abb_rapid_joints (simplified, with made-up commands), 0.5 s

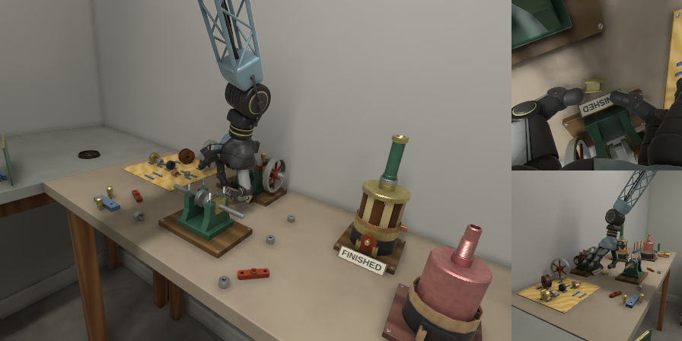R joints 23 45 9 104 11 29 -83, 727 -125 898, 11 18 -98, 52 83 21, 41, tips 0 -33 158, 30 124 157, 0 31 160, -30 124 157. Torso joints 568. Base. Camera 68 -464 1253, 87 35 -36, 40 -91 9
MoveAbsJ [22.5,44.6,9.4,103.7,10.7,29.1,-82.9], v10, fine, tool0;
g_MoveTo 40.8;
Set_thumb [0.0,-33.3,157.9];
Set_index [30.3,124.5,156.6];
Set_middle [0.0,30.8,159.9];
Set_ring [-30.3,124.4,157.1];
Set_torso [568.0];
Set_base [0.0,0.0,0.0];

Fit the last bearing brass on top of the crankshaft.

MoveAbsJ [21.6,46.8,8.5,103.6,11.3,26.9,-83.7], v60, fine, tool0;
g_MoveTo 28.9;
Set_thumb [0.0,-26.3,157.9];
Set_index [30.3,124.2,156.9];
Set_middle [0.0,25.8,159.9];
Set_ring [-30.3,123.8,157.7];
Set_base [0.1,0.0,0.0];
